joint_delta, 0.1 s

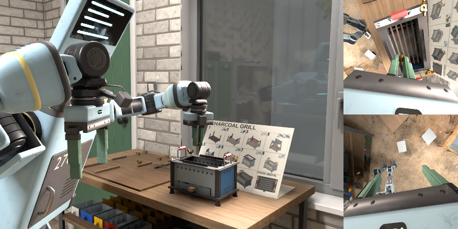R joints 148 75 -94 128 -64 108 -124, 330 -340 305, 1 0 -100, 0 -100 0, 110. L joints 114 66 -78 107 95 -104 -16, 453 374 217, -2 1 -100, 83 55 -1, 13. Torso joints 445. Base. Camera 631 -975 482, -20 97 -11, 98 21 0

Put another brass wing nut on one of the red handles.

R495501497501496496499500 L495408495428484503498487 T502 B500500500
